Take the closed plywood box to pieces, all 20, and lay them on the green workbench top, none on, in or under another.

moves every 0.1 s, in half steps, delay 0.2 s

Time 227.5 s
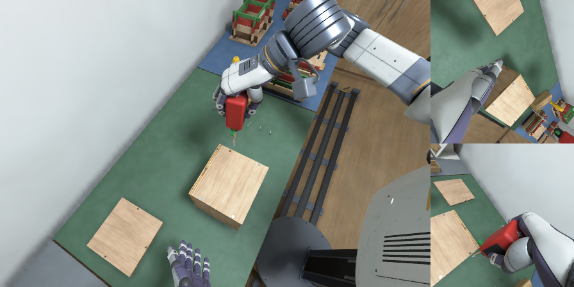C562 R510597322500600501400500509035t523523624i522575626m504571625r488565622l472567610e581588376 L488622257531515594542409500028t555396575i526360601m505347602r482356598l460377585e510593134

R540504568
R548518583498500501500e605512531
R550540589e620518526
R550554586e628518519
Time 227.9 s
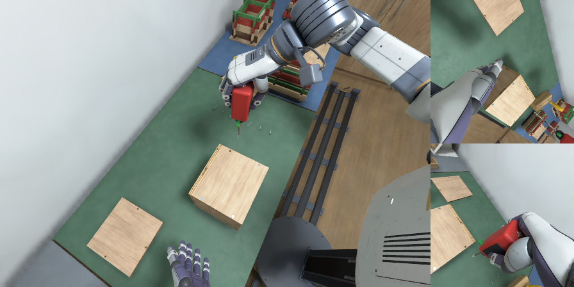C562 R515598333500600500400500509035t523523624i522575626m504571625r488565622l472567610e593590381 L488622257531515594542409500028t555396575i526359601m505347602r482355598l460377585e510592134

R548564580
R545566580
R545568580
R546566581
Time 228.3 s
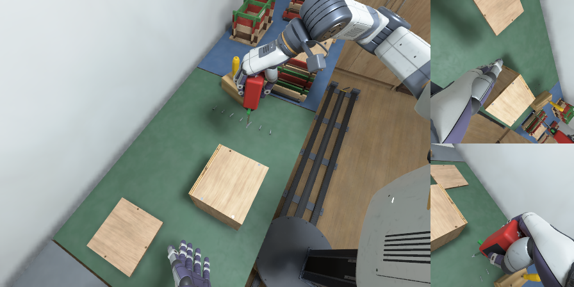C562 R524610349499600500400499509035t523523624i522575626m504571625r488565622l472567610e617593383 L488622257531515594542409500028t555396575i526359601m505347602r482355598l460377585e510592134

R546564581
R548566583
R546568581 Li500501500
R545566580498500501500 Li500497496
